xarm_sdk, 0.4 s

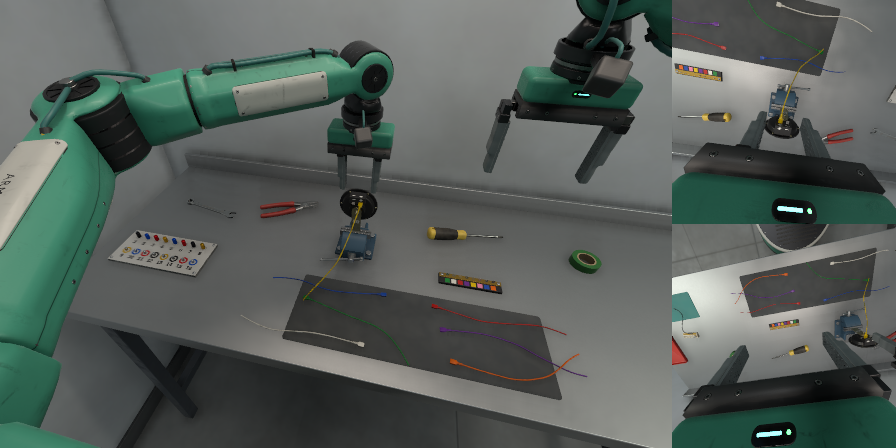R 568 -164 1189, 0 0 -100, 0 100 0, 110. L 653 92 1065, 0 -1 -100, 0 100 -1, 50. Camera 138 18 1423, 73 17 -67, 22 -97 0
right.set_servo_cartesian([567.8, -163.9, 1189.0, -180.0, -0.1, -180.0])
right.set_gripper_position(850)
left.set_servo_cartesian([652.5, 92.2, 1064.6, -179.7, 0.0, -179.8])
left.set_gripper_position(389)

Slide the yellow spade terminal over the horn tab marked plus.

finish()
